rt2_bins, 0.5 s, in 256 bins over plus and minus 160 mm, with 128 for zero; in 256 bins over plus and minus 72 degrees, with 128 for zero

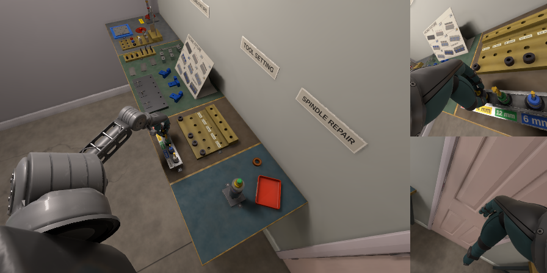R 344 -400 484, 0 0 -100, 100 0 0, 96, tips 15 -12 123, 21 106 124, 4 106 125, -13 107 122. L 247 612 66, -1 0 -100, -83 -56 0, 18, tips 15 -29 124, 24 -62 125, 7 -63 125, -10 -40 60. Base. Head 63 56. Camera 192 64 782, 25 50 -83, 89 -45 0

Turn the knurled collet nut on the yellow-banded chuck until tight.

0 128 128 128 128 128 128 0 128 128 128 128 128 128 128 128 128 128 128 128 128 128 128 127 128 32 249 129 122 124 127 131 126 128 131 126 128 127 127 128 128 128 128 128
